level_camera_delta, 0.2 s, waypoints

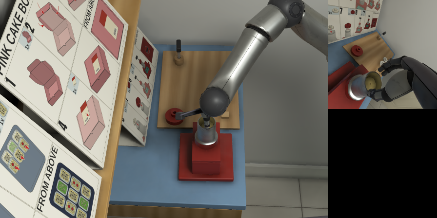R 65 1162 959, 0 100 0, 2 0 100, 43, tips 12 12 105, 20 67 105, 5 67 106, -9 34 55. Base. Camera 1352, -3 76 65, 100 4 0

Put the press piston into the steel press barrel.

R501492500500500500501t500500500i500500500m500500500r500500500 B500500500
